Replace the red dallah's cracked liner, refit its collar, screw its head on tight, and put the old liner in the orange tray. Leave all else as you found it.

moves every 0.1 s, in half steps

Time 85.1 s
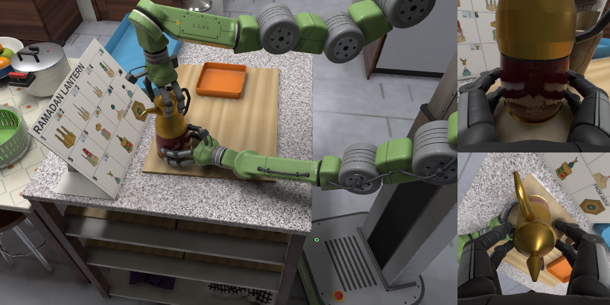C549 R453670441500600500440500580069t518458647i518542646m482543646r482457646e529619451 L455708440414514550550500586100t518558647i518442647m482441647r482559647e577672382

R504510500
R504504499
hold
hold
Rt500503500i500497500m500497500r500503500
Rt500509500i500491500m500491500r500509500
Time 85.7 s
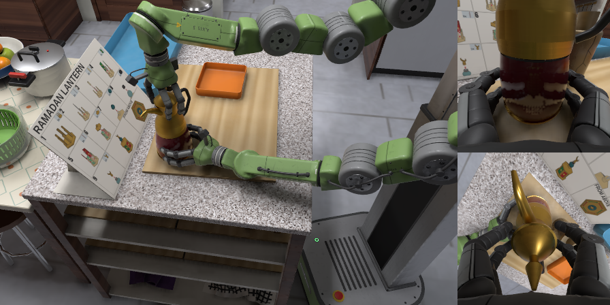C549 R453671441500600500440500580066t518459647i518541646m482542646r482458646e529620451 L455708440414514550550500586100t518558647i518442647m482441647r482559647e577672382

Rt500512500i500488500m500488500r500512500
Rt500512500i500488500m500488500r500512500
Rt500512500i500488500m500488500r500512500
Rt500505500i500490500m500489500r500511500
Rt500499500i500495500m500501500r500499500
Rt500512496i500484495m500483495r500516495
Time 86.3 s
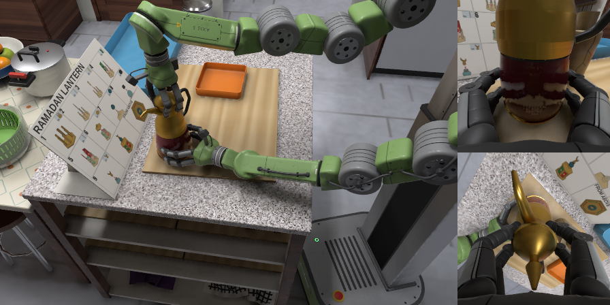C549 R453671441500600500440500580039t518472647i518527647m482529647r482471647e529620451 L456708439414514550550500586100t518558647i518442647m482441647r482559647e577672382

Rt500526490i500468486m500466486r500533486
Rt500534484i500456476m500455476r500545476
Rr500543478
Rt500530487m500455477
R504496500498504501500t499529487
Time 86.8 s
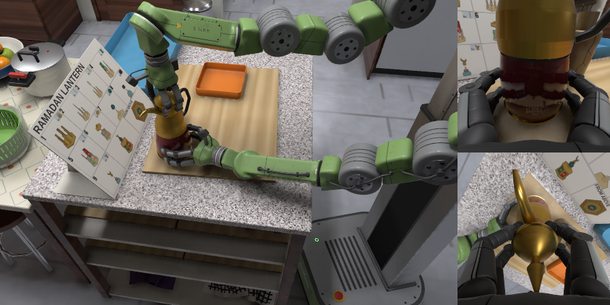C549 R453671441500600501440500580032t519477645i518525646m482527646r482475645e529620451 L455708439414514550550500586100t518558647i518442647m482441647r482559647e577672382

R504496500498528501500
R504496500498554501500
R504496500500580500500
R504496500498596501500
R504496500498602501500
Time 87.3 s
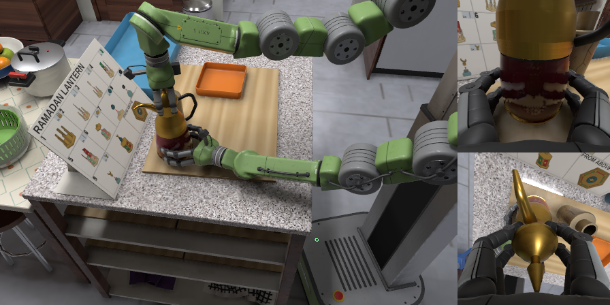C549 R453671441500600501487499599032t519477645i518525646m482527646r482475645e529624451 L455708439414514550550500586100t518558647i518442647m482441647r482559647e577672382

R504496500498604501500
R504496500498604501500
R504496500498606501500
R506496500498604501500
R506496498498604501500
